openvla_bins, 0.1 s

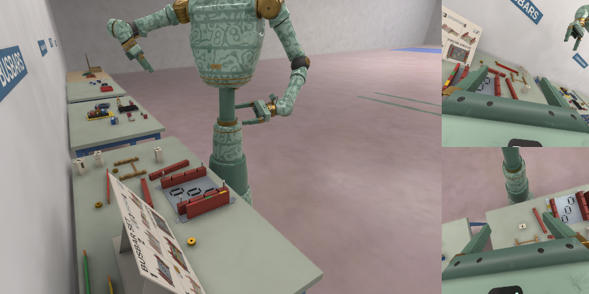R -361 -390 1208, 48 66 58, 47 37 -80, 110. L 91 -148 1097, -98 17 -14, -22 -69 69, 110. Base. Camera 1532, -2 -90 -43

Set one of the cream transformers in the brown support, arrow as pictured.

128 128 128 128 128 128 255 128 128 128 128 128 128 255 125 122 131
